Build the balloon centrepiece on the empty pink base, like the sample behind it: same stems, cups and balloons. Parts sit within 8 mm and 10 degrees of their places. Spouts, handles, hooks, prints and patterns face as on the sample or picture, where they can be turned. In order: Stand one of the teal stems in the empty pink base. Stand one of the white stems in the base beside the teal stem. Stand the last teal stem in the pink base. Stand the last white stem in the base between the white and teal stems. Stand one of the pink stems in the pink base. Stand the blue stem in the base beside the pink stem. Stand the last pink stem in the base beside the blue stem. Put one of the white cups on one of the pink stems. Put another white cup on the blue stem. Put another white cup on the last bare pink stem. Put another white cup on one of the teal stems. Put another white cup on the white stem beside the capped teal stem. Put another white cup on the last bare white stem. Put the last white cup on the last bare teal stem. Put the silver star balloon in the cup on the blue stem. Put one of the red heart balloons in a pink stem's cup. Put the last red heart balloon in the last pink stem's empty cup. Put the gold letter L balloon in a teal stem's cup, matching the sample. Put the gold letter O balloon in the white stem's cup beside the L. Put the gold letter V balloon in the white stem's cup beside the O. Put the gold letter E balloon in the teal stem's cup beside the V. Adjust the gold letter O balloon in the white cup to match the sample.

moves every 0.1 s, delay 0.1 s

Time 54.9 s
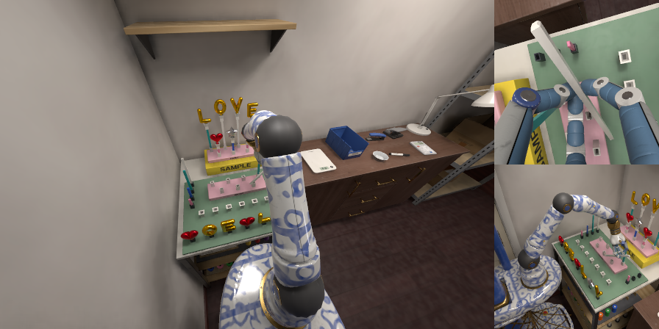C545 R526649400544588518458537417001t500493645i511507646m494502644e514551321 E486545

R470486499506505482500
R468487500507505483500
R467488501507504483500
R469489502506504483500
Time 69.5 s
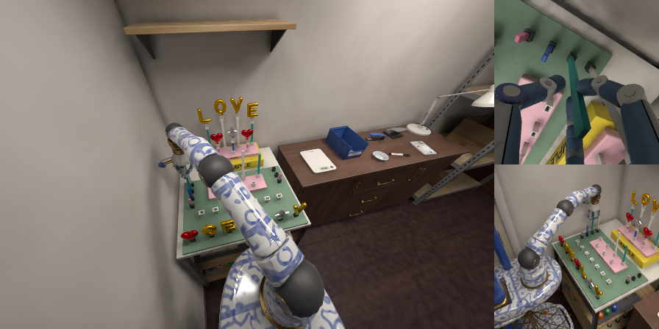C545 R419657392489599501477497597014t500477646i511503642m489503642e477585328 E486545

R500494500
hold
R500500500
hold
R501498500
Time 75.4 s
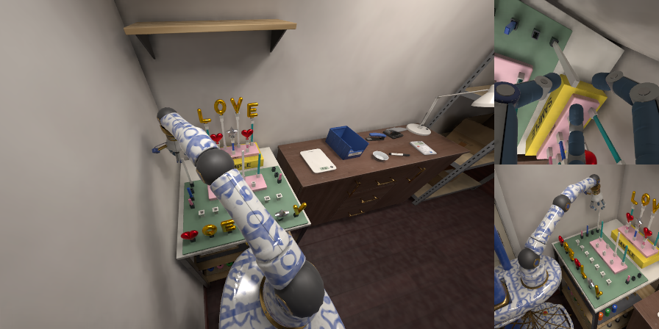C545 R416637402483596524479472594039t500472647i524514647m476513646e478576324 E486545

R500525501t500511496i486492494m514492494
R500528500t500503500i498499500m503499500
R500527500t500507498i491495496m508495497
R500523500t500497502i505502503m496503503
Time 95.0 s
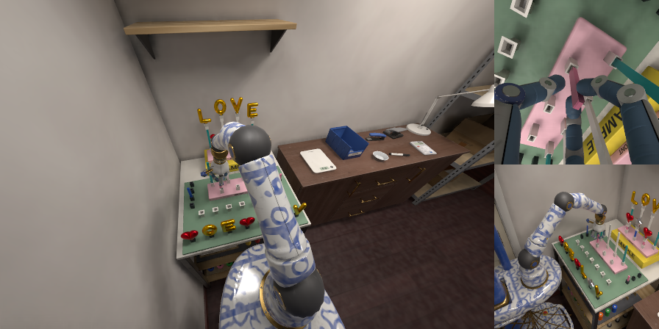C545 R463667388489599504476494597015t500477647i511502642m489502643e500559324 E486545

hold
hold
R500501499502501498500
R500503499503501496500
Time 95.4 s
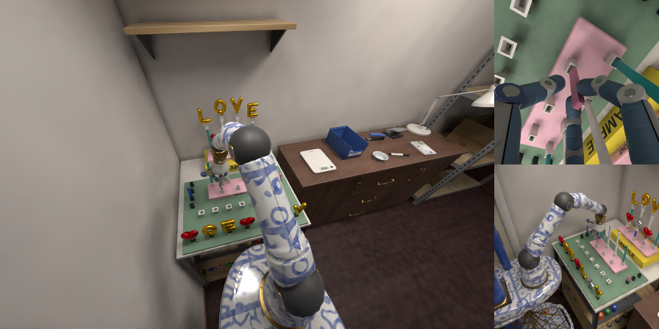C545 R463667388489599504476493597015t500477647i511502642m489502643e500559324 E486545

R499505499503501497500
R500507499503501498500
R500509500
R500510500
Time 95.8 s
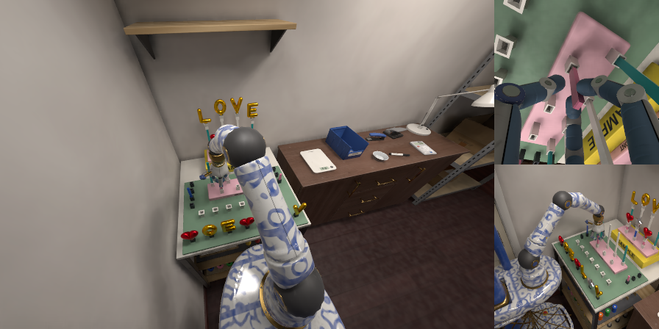C545 R463670387493599509477490597015t500477647i511502642m489502643e497559322 E486545

R500512501
R500514500
R500517499
R500518500
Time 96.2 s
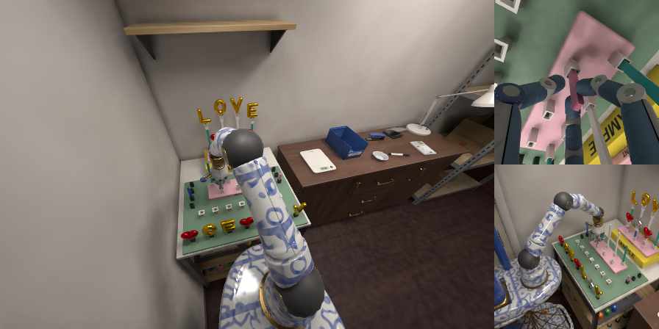C545 R463674388493599509477490597014t500477647i511501641m489501642e495561324 E486545

R500517500
R500515500
R500510500
hold
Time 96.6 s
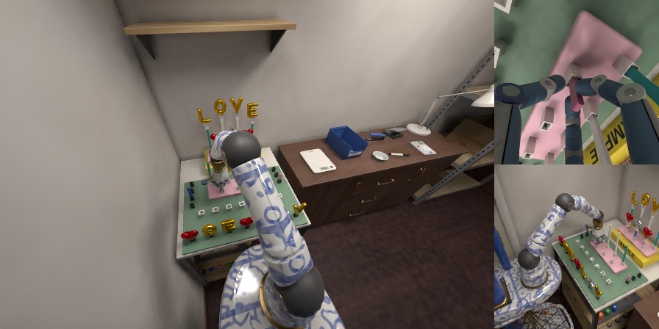C545 R463679388493599509477490597014t500477647i511501641m489501641e495564326 E486545

hold
R500504499i493499497m507500497
R500503499i499500500m501500500
R500502499t500499500i500501500m499500500
R500500499t500498500i501501500m499501500
R500499499t500497500i501501500m499502500
R500497500t500496500i502502500m498502500
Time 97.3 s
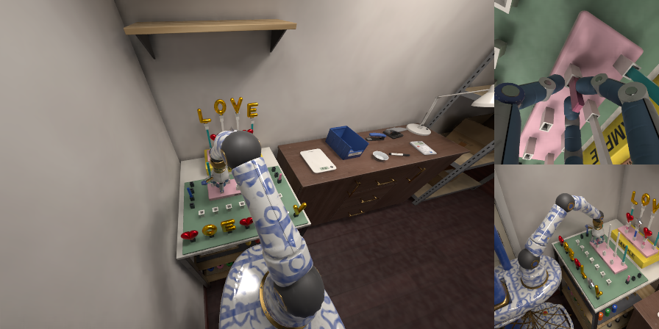C545 R463679388493599509477490597017t500476647i513501641m487501641e495564326 E486545

R500491500i507508503m492508503
R500484500i508510504m491509504
R499478499i508509504m492509504
R495475498499500500500
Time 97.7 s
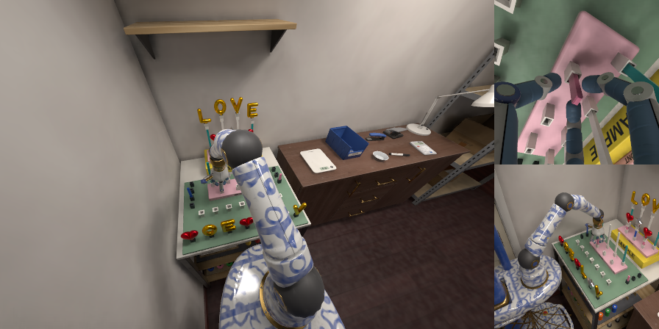C545 R463676388493599509477490597029t500472647i519507644m481507644e495562325 E486545

R480478496i503503502m497503502
R465486492499500501500m498502501
R455492490499499502500
R452495489498499502500i500501500
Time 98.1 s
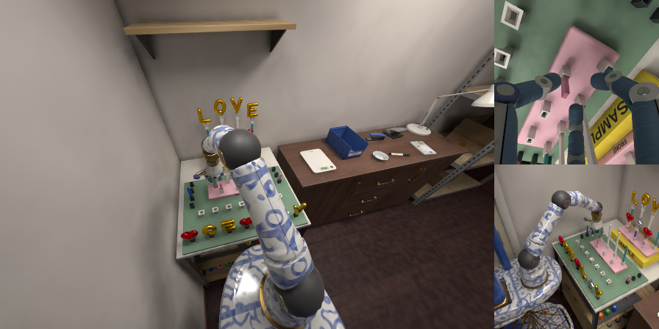C545 R457667386493599508477491597038t500472647i523513646m477513646e493560321 E486545

R450496488498500502500i500501500
R451496488
R458498490499500502500
R466502492
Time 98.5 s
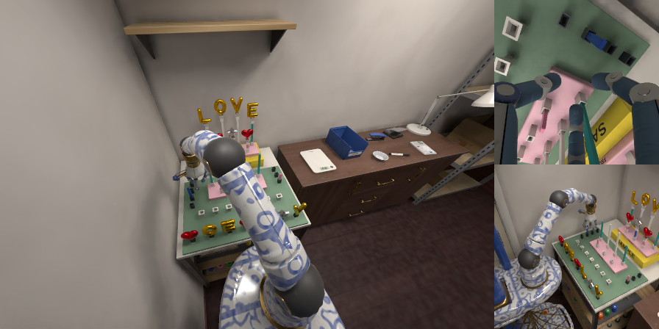C545 R433665381490599505477493597039t500472647i524514647m476514646e484565320 E486545

R478505495
R487506497500500501500
R495504499
hold
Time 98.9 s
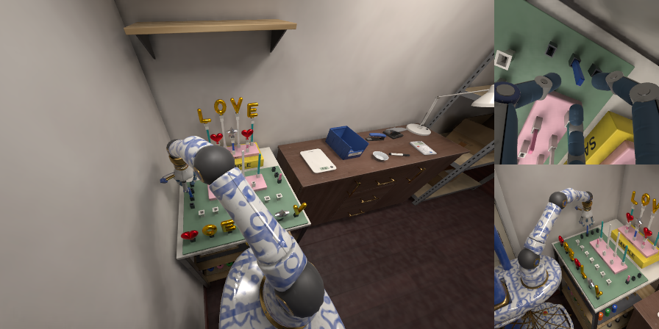C545 R423667378489599504477493597040t500472647i524514647m476514646e479570320 E486545

R501500500
hold
R501501500t500503500i497498500m502499500
R501507500t500503499i496498499m503499499
